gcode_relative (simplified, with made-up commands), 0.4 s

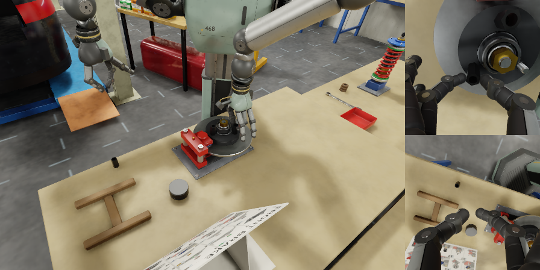R 413 -360 312, -1 0 -100, -91 41 0, 8, tips 0 -14 145, 23 102 129, 0 12 147, -23 102 130. L 323 75 136, 1 1 -100, -81 -59 -1, 18, tips 0 19 144, 23 -77 145, 0 -16 146, -23 -79 144. Base. Camera 1030 42 707, -74 -10 -67, -14 99 1

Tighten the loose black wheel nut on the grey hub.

T1 G91 G1 X0.0 Y0.0 Z0.0 A0.0 B0.0 C0.0 S8.6
T2 G91 G1 X-0.1 Y0.9 Z8.7 A-0.2 B-0.2 C47.5 S27.3
T2 M100 (thumb) 0.0 4.1 -0.2
T2 M100 (index) 0.0 -11.0 -5.5
T2 M100 (middle) 0.0 -3.5 -0.1
T2 M100 (ring) 0.0 -12.4 -6.7
